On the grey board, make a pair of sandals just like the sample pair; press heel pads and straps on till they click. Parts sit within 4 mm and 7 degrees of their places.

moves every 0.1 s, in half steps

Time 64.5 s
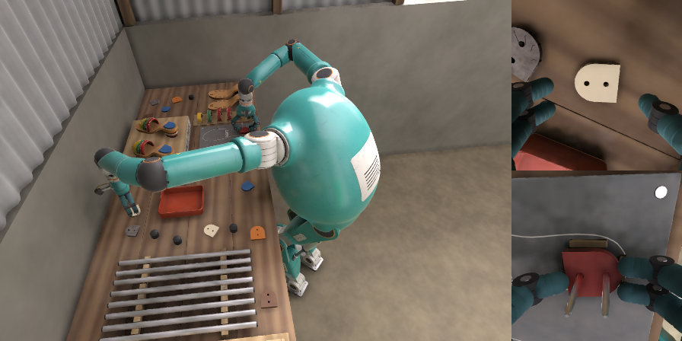C545 R472734559493600496599507511038t500469631i512524631m488524630e533657607 L362726442500600499450501587075t500546646i512455647m488455646e419646399

hold
Rt500508496i500495498m500495498 L499518502503500502500t500496497i500504497m500504496
R500498500t500503499i500498500m500498500 L499536502507498504500t500495495i500505495m500505494
R500496500t500499501i500501500m500501500 L500550500508498502500t500494493i500506493m500506493
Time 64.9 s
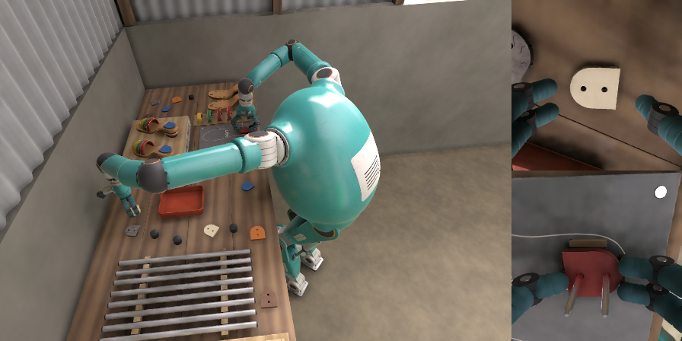C545 R472734559493600496599507511038t500469631i512524631m488524631e533657607 L362731442498600502450497586065t500542642i512459643m488460642e419647398

R500490500t500498504i500502500m500502500 L500554500t500496493i500504493m500505493
R500466500t500497505i500504500m500504500e504474500 L502544501502500501500t500496494i500504493m500505493
R501438503500502500500t500493509i500513508m500513508 L502530501t500497495i500504493m500504493
R507418516500510500500t500483511i500515514m500515514 L500522500i500506494m500504494
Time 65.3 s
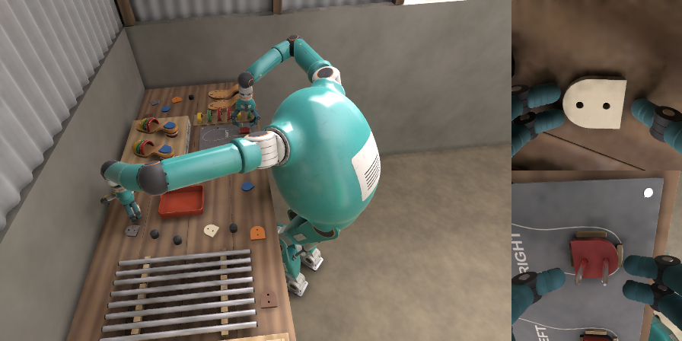C545 R472724559492600496599508510052t500463639i512532635m488532635e534652607 L362738443497600504449495586055t500537634i512464634m488466633e418650399

R515416534498524499500t500486509i500518514m500518514 L501520498t500498498i500507496m500504496
R529440567496548495500t500493504 L502520497t500497498i500506498m500505498
R544468596496568495500t500499501 Lt500496497i500505499m500504499
R552488610496578495500m500502501e596480509 Lt500494498i500505500m500505500
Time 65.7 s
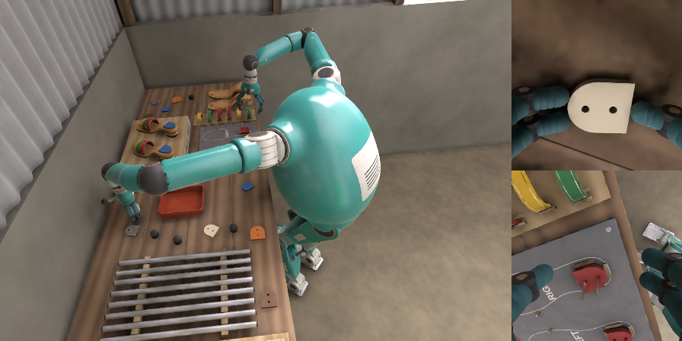C545 R480713576493600497595506470077t500452646i512547646m488547646e549645610 L362739443497600504449495586046t500535630i512472629m488472629e418650399

R553496613497580494500 Lt500494499i500504501m500504501
R552498615497580494500 Lt500499501i500499501m500499501
R552498615496580495500 Lt500496501i500501501m500501501
R552498615498580496500 Lt500493500i500503500m500503500
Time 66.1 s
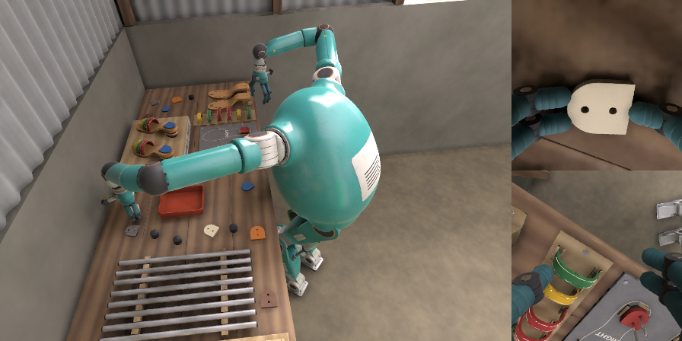C545 R491713602495600497561500420077t500452645i512547647m488547646e567643609 L362739443498600504449496586044t500534630i512472629m488472629e418651399

R550498614498580495500 Lt500491499i500506499m500506499
R550498614498580495500
R550498614498580495500t500499500 L501508498t500492498i500507499
R550498611500578496500 L501482498m500506499
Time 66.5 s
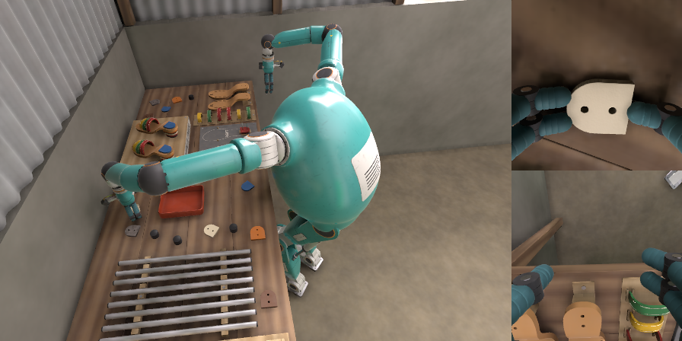C545 R503713627497600497504497400078t500452645i512547647m488547646e576642608 L362739443498600504449496586043t500533630i512473630m488473630e418651399

R550498607500576496500e509494496 L503450499
R548496601501570498500 L501408503
R544496596501566498500 L506386506500498500500
R543500591500564496500 L526392531500492500500
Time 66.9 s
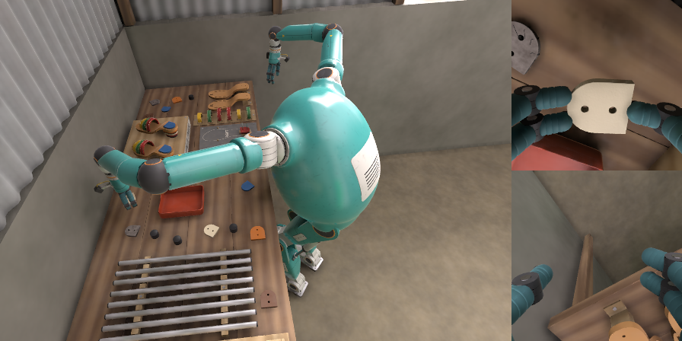C545 R513712649498600498452497412078t500452645i512547647m488547646e577642608 L363719444497600504448495585043t500533631i512473630m488473630e421645396

R540502587500562496500 L550414558499486497500
R533500572501550498500 L567440580499480497500
R525500553503538499500 L578456590499476497500e495484518
R514500528503520499500 L582466595499476497500e488486530
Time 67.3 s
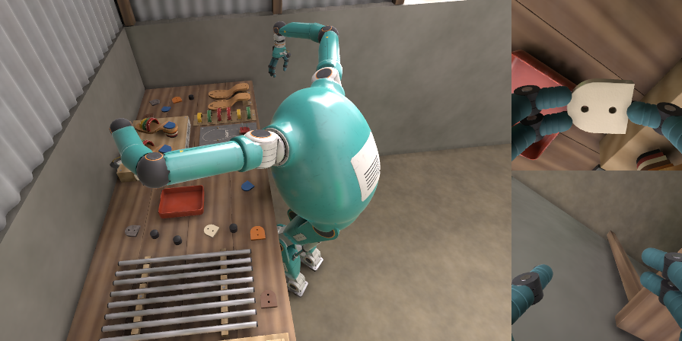C545 R520712663499600499425498434078t500452645i512547647m488547646e573645609 L379706461498600503436496577043t500533631i512473630m488473630e421640397

L582470595499476497500e483484541
L584476596499476497500
R500500500500500500500 L584480596499474497500
L584486599501474498500
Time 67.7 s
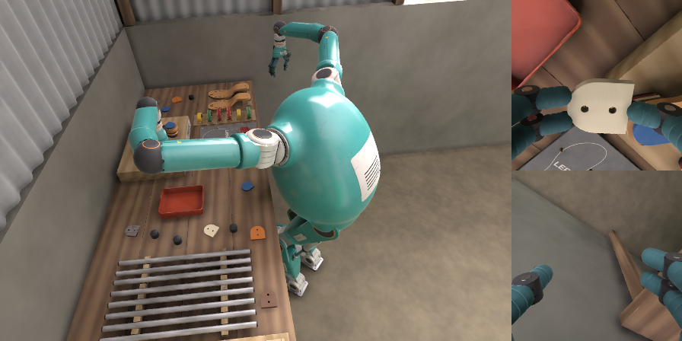C545 R520712663499600499425499434078t500452645i512547647m488547646e572645609 L397701482499600502423498563043t500533631i512473630m488473630e417637407

L584492599501474498500
L584496599499474497500
L584498596499474497500e485490595
L585502597500474500500e491488596
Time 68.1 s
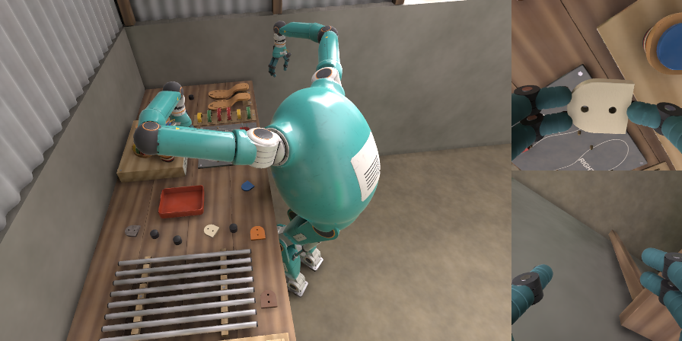C545 R520712663499600499425499434078t500452645i512547647m488547646e572645609 L416700504499600502412499547043t500533631i512473630m488473630e413636426

L584510596500476500500e498492605
L582518595499476497500
L583518598501474498500
L584520596501474498500
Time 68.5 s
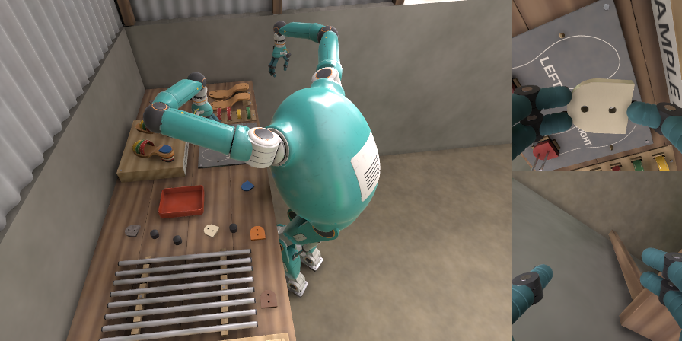C545 R520712663499600499425499434078t500452645i512547647m488547646e572645609 L434704525500600501405500530043t500533631i512473630m488473630e413636450

L584522596500476500500
L584522596500476500500
L584520596500474500500e551508609
L583520598501474498500e560510605
